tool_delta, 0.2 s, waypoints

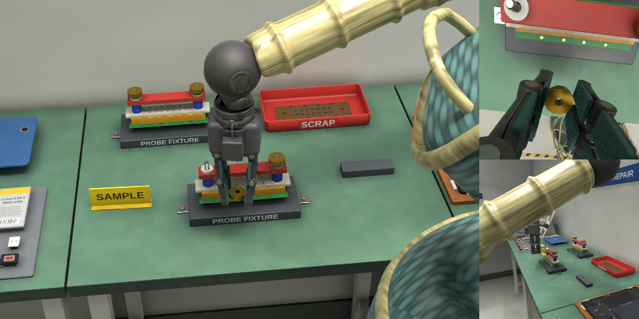R -27 853 1028, 0 100 0, 100 0 -9, 27. Camera 963, -2 61 79, 100 3 0

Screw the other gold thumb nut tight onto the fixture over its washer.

R516488481500500452492
